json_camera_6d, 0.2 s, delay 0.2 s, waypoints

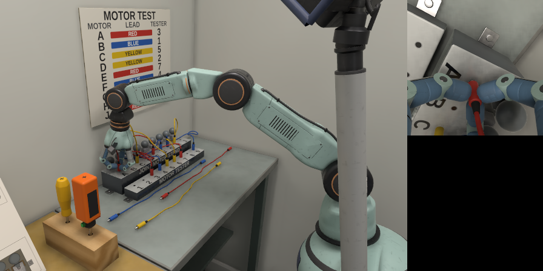R -285 109 1080, -14 89 43, -84 -33 42, 7, tips 0 -13 132, 9 6 132, -9 5 132. Base. Camera 587, 3 -93 -37
{"arm": {"position": [-0.285, 0.109, 1.080], "rotation": [-0.521, 0.302, -0.799, -0.843, -0.332, 0.424], "gripper": 0.007, "thumb": [0.000, -0.013, 0.132], "index": [0.009, 0.006, 0.132], "middle": [-0.009, 0.005, 0.132]}, "base": [0.000, 0.000, 0.000]}

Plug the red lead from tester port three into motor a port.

{"arm": {"position": [-0.285, 0.118, 1.084], "rotation": [-0.521, 0.301, -0.799, -0.843, -0.333, 0.424], "gripper": 0.003, "thumb": [0.000, 0.004, 0.119], "index": [-0.011, -0.005, 0.113], "middle": [0.012, -0.007, 0.112]}, "base": [0.000, 0.000, 0.000]}
